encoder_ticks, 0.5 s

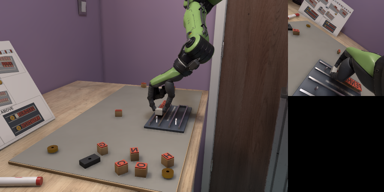R joints -45 56 117 -75 118, 228 -472 57, 5 -4 -100, 21 -98 5, 9, tips 15 30 124, 15 63 125, 7 45 63, -10 43 56. Torso joints 889. Base. Camera 892 -150 320, -83 -48 -29, -50 87 0
1532,2680,3378,1191,3393,9,15,30,124,15,63,125,7,45,63,-10,43,56,889,0,0,2048

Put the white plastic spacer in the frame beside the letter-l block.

1543,2661,3356,1209,3373,0,17,49,117,18,44,118,7,45,63,-10,43,56,889,0,0,2048
